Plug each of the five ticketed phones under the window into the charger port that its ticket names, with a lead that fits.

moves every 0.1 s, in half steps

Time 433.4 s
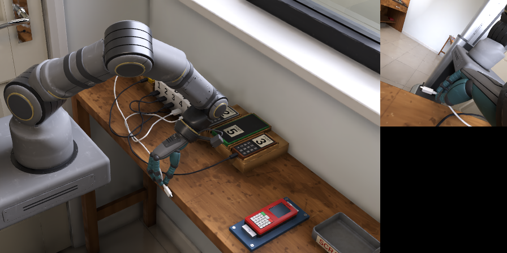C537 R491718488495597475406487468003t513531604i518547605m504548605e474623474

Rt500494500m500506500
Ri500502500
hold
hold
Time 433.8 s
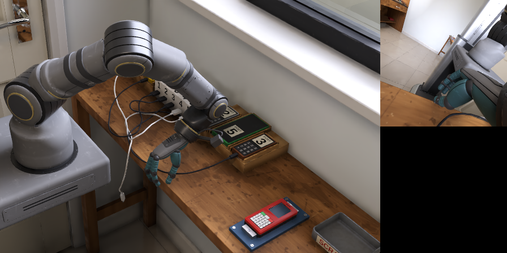C537 R491718488495597475406487468015t513526604i518553605m504554605e474623474

Rm500499500
hold
hold
hold
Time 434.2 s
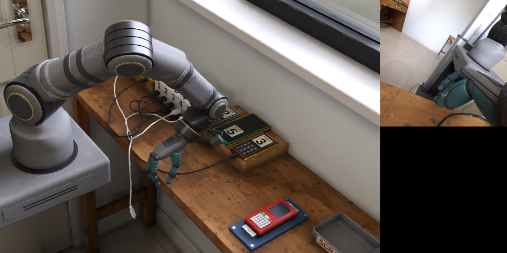C537 R491718488495597475406487468015t513526604i518553605m504553605e474623474

hold
R500498500
hold
hold
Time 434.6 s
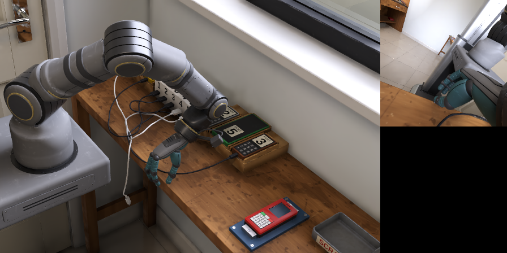C537 R491718488495597475406487468014t513526604i518553605m504553605e474623474

hold
hold
hold
hold
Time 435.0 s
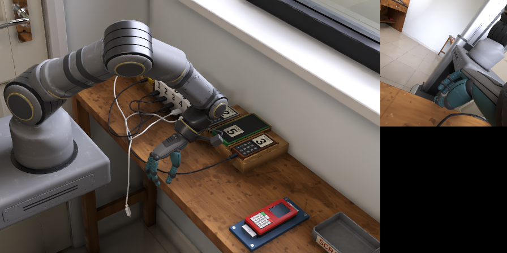C537 R491718488495597475406487468014t513526604i518553605m504553605e474623474

hold
hold
hold
hold
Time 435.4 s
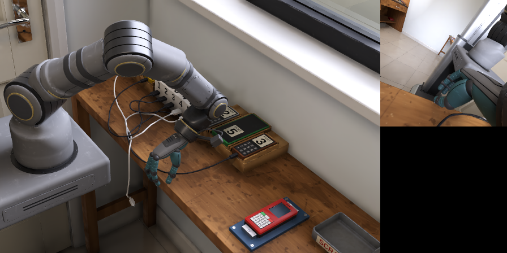C537 R491718488495597475406487468014t513526604i518553605m504553605e474623474

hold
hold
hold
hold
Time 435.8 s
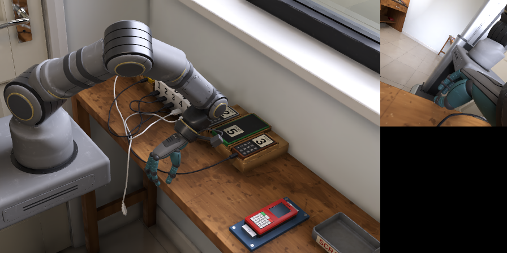C537 R491718488495597475406487468014t513526604i518553605m504553605e474623474

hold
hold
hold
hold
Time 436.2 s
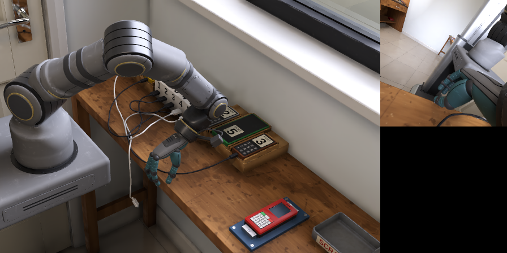C537 R491718488495597475406487468014t513526604i518553605m504553605e474623474

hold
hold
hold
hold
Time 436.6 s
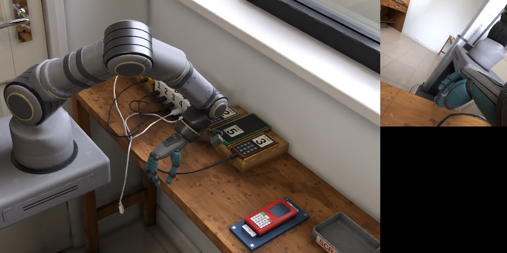C537 R491718488495597475406487468014t513526604i518553605m504553605e474623474

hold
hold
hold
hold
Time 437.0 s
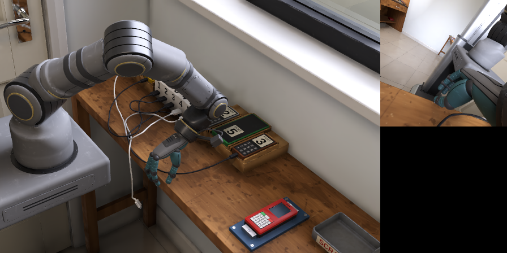C537 R491718488495597475406487468014t513526604i518553605m504553605e474623474

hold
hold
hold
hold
